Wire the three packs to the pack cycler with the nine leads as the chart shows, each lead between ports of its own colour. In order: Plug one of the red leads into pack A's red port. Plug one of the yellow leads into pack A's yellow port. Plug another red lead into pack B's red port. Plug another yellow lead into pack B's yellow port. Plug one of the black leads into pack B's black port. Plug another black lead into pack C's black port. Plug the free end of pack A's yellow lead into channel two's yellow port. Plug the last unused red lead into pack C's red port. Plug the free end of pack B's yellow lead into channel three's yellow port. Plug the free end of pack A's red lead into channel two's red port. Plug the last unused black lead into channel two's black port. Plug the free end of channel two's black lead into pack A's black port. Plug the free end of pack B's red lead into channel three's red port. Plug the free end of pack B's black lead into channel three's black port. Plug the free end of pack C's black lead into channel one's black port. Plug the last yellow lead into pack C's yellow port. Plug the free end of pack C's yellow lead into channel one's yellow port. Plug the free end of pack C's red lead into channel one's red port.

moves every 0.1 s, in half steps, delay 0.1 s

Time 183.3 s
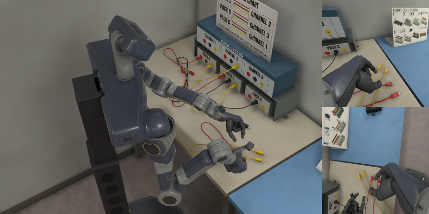C543 R563808501530544585534578448013t516527624i515567625m507543574r490540566l478539559e489825472 L566827538524581446411497455014t515473624i515433626m507456574r490459566l478461559e483809613

L499556478501510496500e490510490
L501532494e491506496
L498514500e495504497
L498504502500500500500e498502498
hold
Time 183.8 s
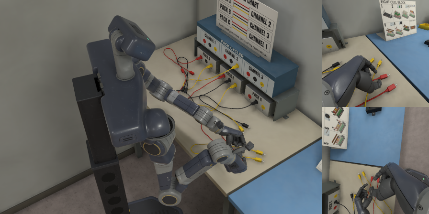C543 R563808501530544585534578448013t516527624i515567625m507543574r490540566l478539559e489824472 L566840532522581445407500464014t515473624i515433626m507456574r490459566l478461559e480811610

hold
hold
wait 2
R498500502 L497498503
hold
hold
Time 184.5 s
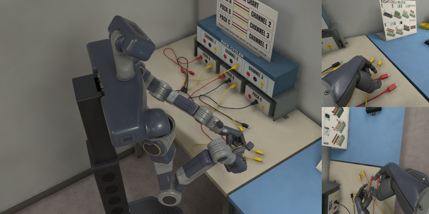C543 R564808501530544585534578448013t516527624i515567625m507543574r490540566l478539559e488824472 L566840532521581445407500464014t515473624i515433626m507456574r490459566l478461559e480811610

hold
L506506492
L512514483500498500500
L517520476
L519524473500498500500
L514526480
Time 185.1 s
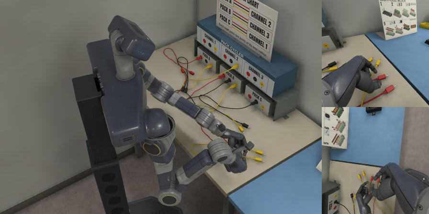C543 R564808501530544585534578448013t516527624i515567625m507543574r490540566l478539559e488824472 L570844528522581445407500463014t515473624i515433626m507456574r490459566l478461559e484811606

R496498501 L506526488
L500522492e505500493
L501516494
L499508496
hold
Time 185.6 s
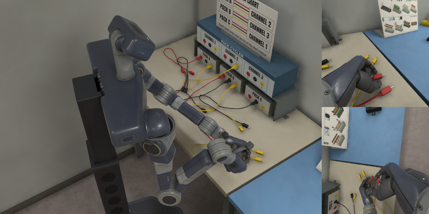C543 R563808502530544585534578448013t516527624i515567625m507543574r490540566l478539559e488824472 L572849525522581445407500463014t515473624i515433626m507456574r490459566l478461559e485812604

hold
Lt499496500i500505500
L498502500
Lt499495500i500506500
Lt499496500i500506500
L498502500t499496500i500506500
